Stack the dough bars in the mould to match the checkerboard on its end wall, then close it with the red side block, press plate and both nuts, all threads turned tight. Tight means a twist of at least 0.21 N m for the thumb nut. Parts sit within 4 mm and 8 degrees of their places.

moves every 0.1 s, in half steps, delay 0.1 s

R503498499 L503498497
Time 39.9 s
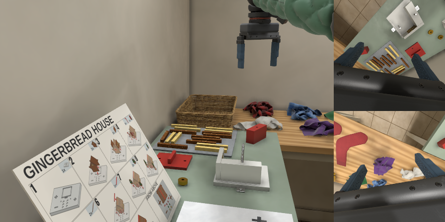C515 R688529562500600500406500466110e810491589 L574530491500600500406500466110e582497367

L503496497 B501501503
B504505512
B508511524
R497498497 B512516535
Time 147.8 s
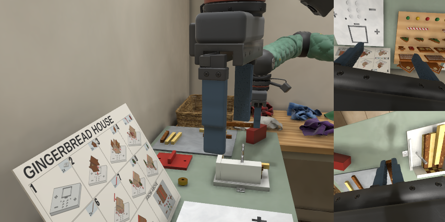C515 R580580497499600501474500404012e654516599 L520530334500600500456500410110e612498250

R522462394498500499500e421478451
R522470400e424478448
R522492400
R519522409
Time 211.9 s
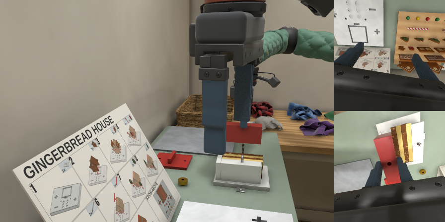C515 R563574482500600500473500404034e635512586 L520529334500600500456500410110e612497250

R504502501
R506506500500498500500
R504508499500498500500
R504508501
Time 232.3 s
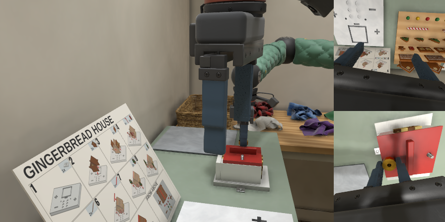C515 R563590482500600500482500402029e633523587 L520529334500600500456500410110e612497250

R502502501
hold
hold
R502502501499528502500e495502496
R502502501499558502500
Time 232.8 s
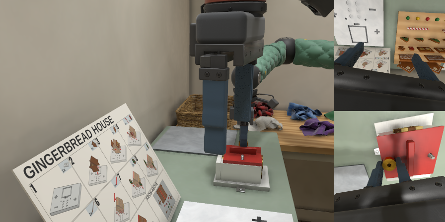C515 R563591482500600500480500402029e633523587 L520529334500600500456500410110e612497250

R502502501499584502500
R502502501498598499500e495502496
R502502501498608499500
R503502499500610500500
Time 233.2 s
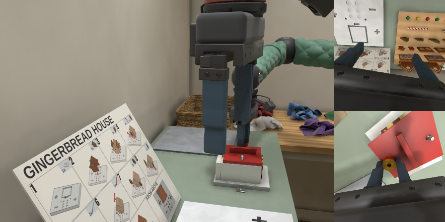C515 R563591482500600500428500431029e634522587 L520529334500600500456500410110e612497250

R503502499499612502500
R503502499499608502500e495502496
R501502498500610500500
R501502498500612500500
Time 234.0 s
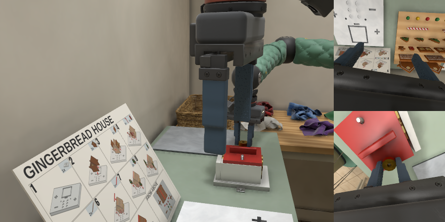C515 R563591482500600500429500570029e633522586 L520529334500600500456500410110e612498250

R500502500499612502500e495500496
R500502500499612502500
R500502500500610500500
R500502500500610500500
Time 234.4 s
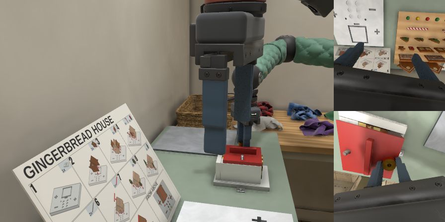C515 R563591482500600500499500600029e633521586 L520529334500600500456500410110e612498250

R500500500499610502500
R499500502499610502500e495500496
R499500502500610500500
R499500502500610500500
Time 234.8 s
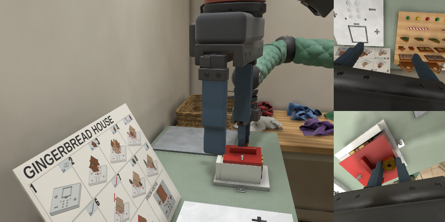C515 R563591482500600500568500573029e633521586 L520529334500600500456500410110e612497250

R499500502500612500500e492504493
R499500502500608500500
R499500502500594500500
R499502502500576500510
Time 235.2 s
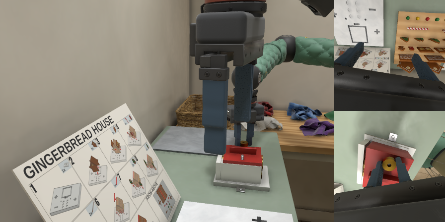C515 R563591482500600499600500506029e633521587 L520529334500600500456500410110e612497250

R501500503500544500508e495498496
R501500503502518501500
hold
hold
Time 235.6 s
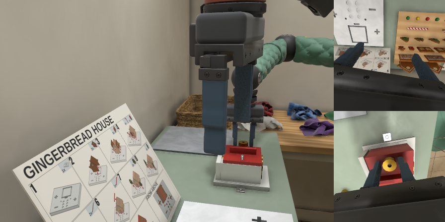C515 R563592482500600500598500479037e633520586 L519530334500600500456500410110e612497250

hold
hold
hold
R502498501
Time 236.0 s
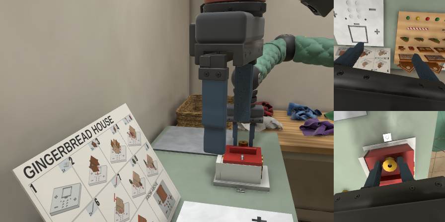C515 R563591482500600500598500479037e633520586 L520529334500600500456500410110e612497250

hold
hold
R502498501499474502500
R504498501499442502500
R504498501500416500500
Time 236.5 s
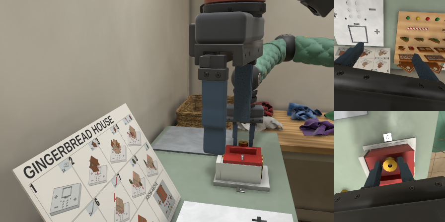C515 R563591482499600500600501491037e634521586 L520529334500600500456500410110e612497250

R502498501500398500500
R502498501500388500500e492502493
R502496501500388500500
R502496501500388500500
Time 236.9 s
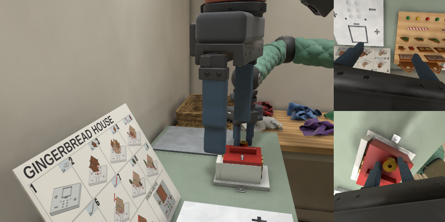C515 R563592482500600500581500559037e633521586 L520529334500600500456500410110e612497250

R504498501500386500500
R504498501499390502500e495504496
R502496501499390502500
R502496501500390500500
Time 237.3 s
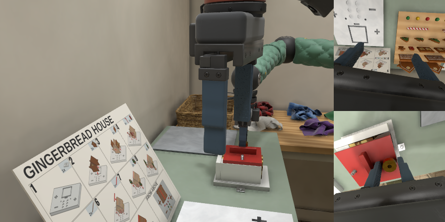C515 R563591482500600500514500599037e634521587 L520529334500600500456500410110e612497250

R504498501500388500500
R502498501500388500500e492504493
R502498501499386502500
R502498501499386502500
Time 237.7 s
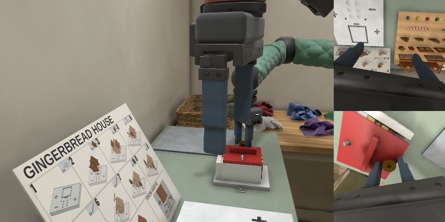C515 R563591482500600500439500579037e633522586 L520529334500600500456500410110e612497250

R504496501500388500500e492504493
R504496501500388500500
R502498501500390500500
R504500501500390500500e492506493
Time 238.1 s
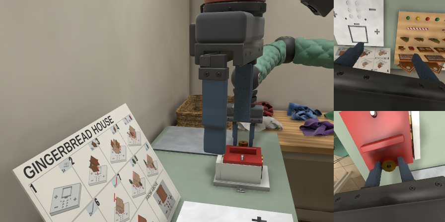C515 R563591482500600500401500511037e634523587 L520529334500600500456500410110e612497250

R502498501500388500500
R502496501499386502500
R502496501499388502500e495504496
R504498501500386500500
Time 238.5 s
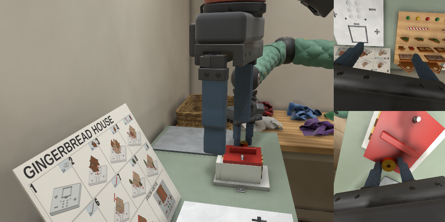C515 R563591482500600500423500436037e634523587 L520530334500600500456500410110e612497250

R504498501500388500500
R504498501500390500500
R502496501500388500500e492500493
R502498501500388500500
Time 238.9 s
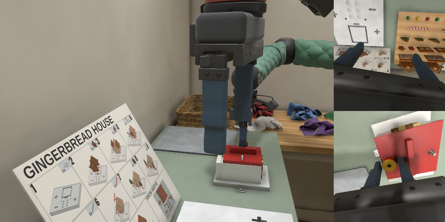C515 R563591482500600500492500400037e634523587 L520529334500600500456500410110e612497250

R502496501499390502500
R504498501499404502500
R504498501502424501500e493500496
R504498501502456501500
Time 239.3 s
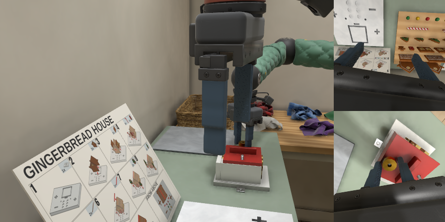C515 R563591482500600499560500420037e634524587 L520529334500600500456500410110e612497250

hold
hold
R502498501500500500483
hold
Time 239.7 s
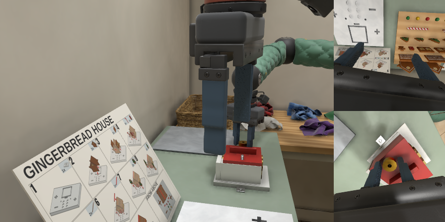C515 R563591482500600500570500429037e633523587 L520529334500600500456500410110e612497250

hold
hold
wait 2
R501498503500528500500
R501498503500560500500
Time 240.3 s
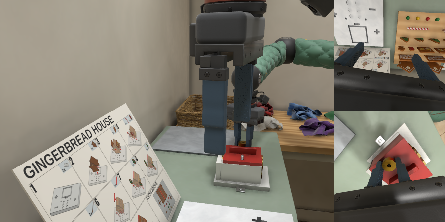C515 R563591482500600500569500428028e633523587 L520529334500600500456500410110e612497250

R502498501500588500500
R502498501500602500500e496500499
R502498501499612502500
R502498501500614500500
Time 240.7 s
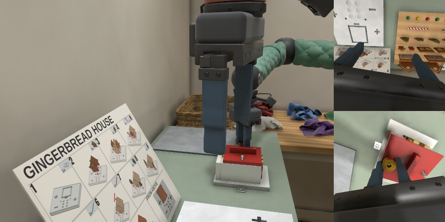C515 R563591482500600500513500401028e633523586 L520530334500600500456500410110e612498250

R502498501498612499500e495502496
R502498501499612502500
R502498501499614502500
R502498501500614500500
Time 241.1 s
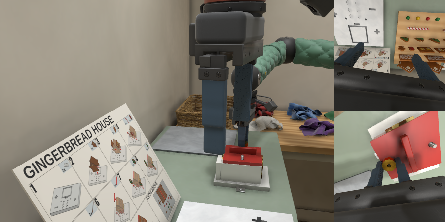C515 R563592482500600500437500422028e633523587 L520529334500600500456500410110e612498250

R502498501498612499500e495502496
R503498499499612502500
R501498498499612502500
R500498500500612500500
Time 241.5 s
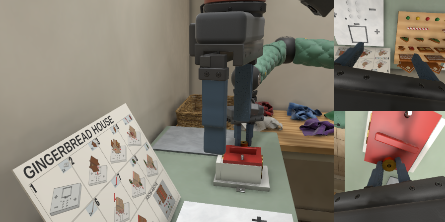C515 R563592482500600500400500490028e633522587 L520529334500600500456500410110e612498250

R500498500500614500500e493502496
R502498501500612500490
R501496503499612502500
R501496503499612502500e494502494
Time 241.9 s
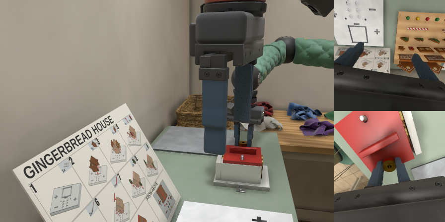C515 R563592482500600500424500564027e633523587 L520529334500600500456500410110e612497250

R502496501500614500500
R502496501500610500500
R502496501500610500500e492500493
R502496501500612500500
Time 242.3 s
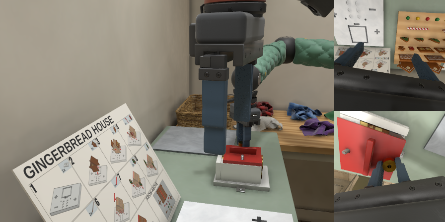C515 R563592482500600500493500600027e633522587 L520529334500600500456500410110e612497250

R502496501500612500500
R502496501500614500500e492502493
R502496501500614500500
R502496501500612500500e492500493
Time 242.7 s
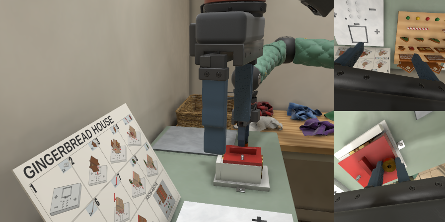C515 R563592482500600500567500575027e634522587 L520529334500600500456500410110e612497250

R502496501500614500500
R502496501500610500500e492500493
R500496500500596500500
R501496498500576500510
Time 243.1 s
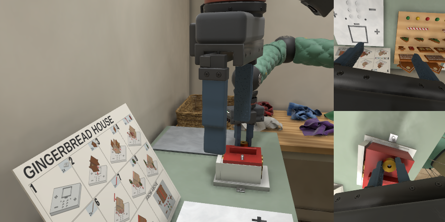C515 R563592482500600500600500505027e633521586 L520529334500600500456500410110e612497250

R501496498498544499500
hold
hold
R504498501
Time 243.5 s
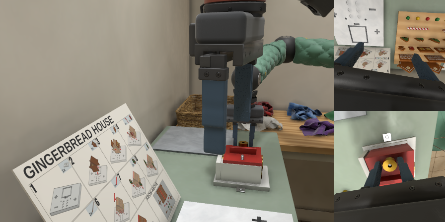C515 R563592482500600500598500478037e633522586 L519530334500600500456500410110e612497250

hold
hold
hold
R502498501
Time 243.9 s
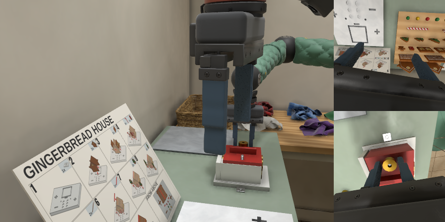C515 R563592482500600499598500479037e634522587 L520529334500600500456500410110e612497250

R502498501500496500500
R502498501500472500500e492498493
R502496501501444503500
R502496501501416503500
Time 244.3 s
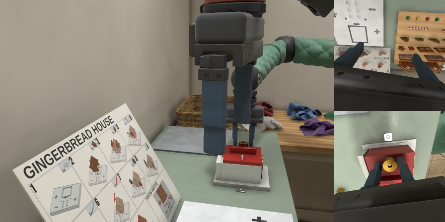C515 R563592482500600500600500498037e633521586 L520529334500600500456500410110e612497250

R504498501500398500500
R504498501500390500500e495504496
R504498501500388500500
R502496501500390500500
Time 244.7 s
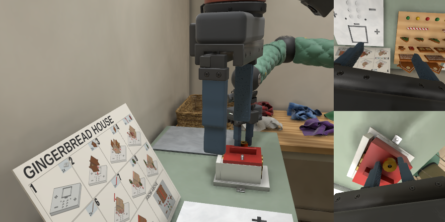C515 R563592482500600500575500566037e634521586 L520530334500600500456500410110e612498250

R502496501500386500500
R502498501499388502500e495502496
R504498501499388502500
R504496501500390500500
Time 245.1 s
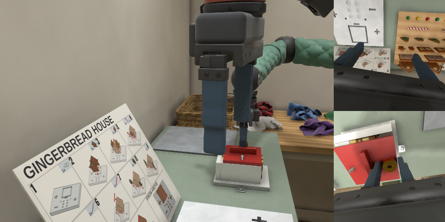C515 R563592482500600500504500600037e634522587 L520529334500600500456500410110e612498250

R502496501500388500500
R502498501500386500500e493502496
R502498501499386502500
R502496501499388502500
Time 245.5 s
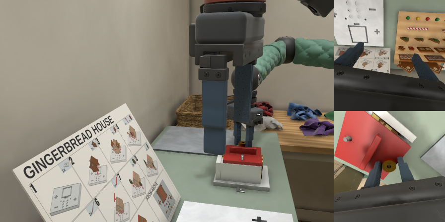C515 R563592482500600500431500573037e633522587 L520529334500600500456500410110e612497250

R504498501500386500500
R504498501500386500500e492504493
R502498501500390500500
R502496501499388502500
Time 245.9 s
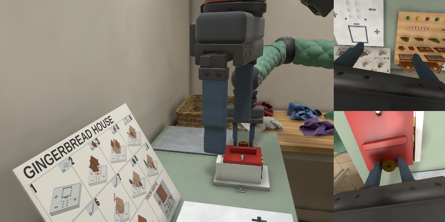C515 R563592482500600500400500501037e633522587 L520529334500600500456500410110e612497250

R502498501499388502500e495506496
R504498501500388500500
R504496501500386500500
R502498501500388500500e493504496
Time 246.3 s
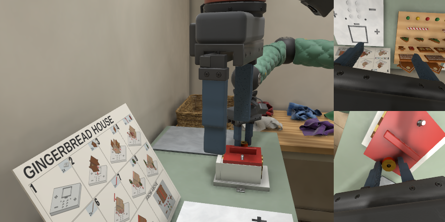C515 R563592482500600499430500428037e634523587 L520529334500600500456500410110e612497250

R502498501500390500500
R502496501502388501500
R504498501499386502500
R504496501499386502500e494502494
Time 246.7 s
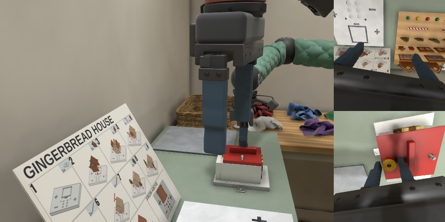C515 R563592482500600500502500400037e634524587 L520529334500600500456500410110e612497250

R504498501500392500500
R503496499502404501500
R503498499500424500500
R502498501500456500500
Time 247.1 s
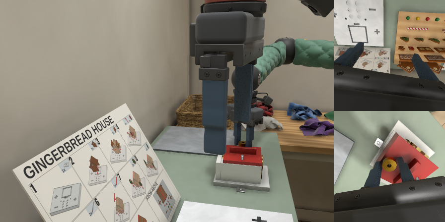C515 R563592482500600500564500423037e633524587 L520529334500600500456500410110e612497250

R503498503
hold
R504496501500500500483
hold
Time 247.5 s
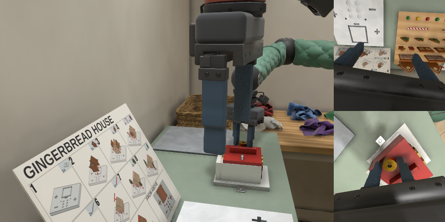C515 R563592482500600500570500429037e633524587 L520529334500600500456500410110e612497250

hold
hold
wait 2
R502498501499528502500
R502498501499558502500e494498494
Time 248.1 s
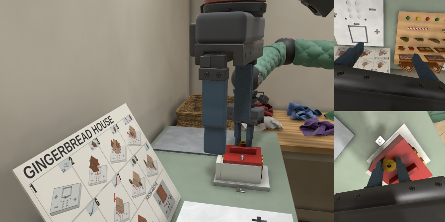C515 R563592482500600500569500427028e634524587 L520529334500600500456500410110e612497250

R502498501500586500500
R502498501500602500500
R502498501500610500490
R502498501500612500500e493504496
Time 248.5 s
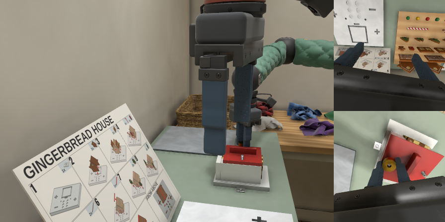C515 R563592482500600500512500401027e634523587 L520529334500600500456500410110e612498250

R502498501500612500500
R502498501500614500500e492498493
R502498501500612500500
R502498501500612500500
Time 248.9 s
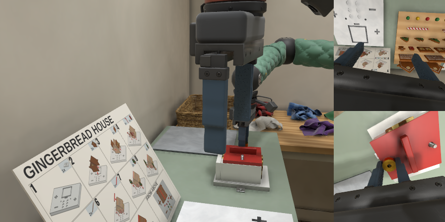C515 R563592482500600500438500422027e633523587 L520529334500600500456500410110e612497250

R502498501500614500500
R502498501500614500500e492502493
R500498500500614500500
R500498500500614500500
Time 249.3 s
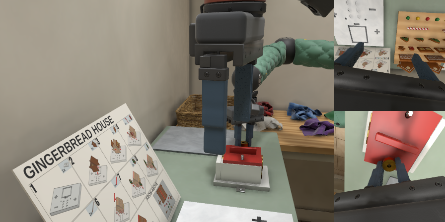C515 R563592482500600500400500490027e633523587 L520529334500600500456500410110e612498250

R500498500500612500500e493502496
R500498500499610502500
R500498500499612502500
R500498500498612499500e495502496
